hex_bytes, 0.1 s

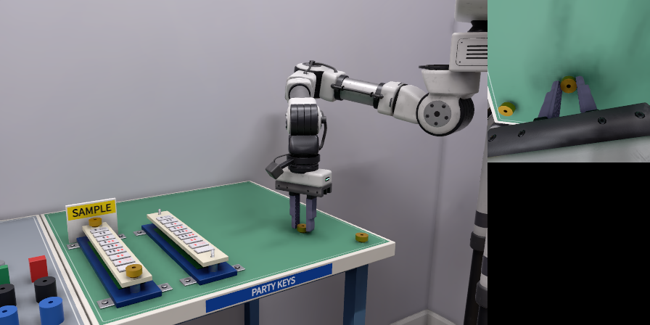R 125 347 930, 2 100 -1, -80 2 61, 25. Base. Camera 1186, 0 22 98, 100 1 0

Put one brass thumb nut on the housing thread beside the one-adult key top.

800800800800800800D8F800800800
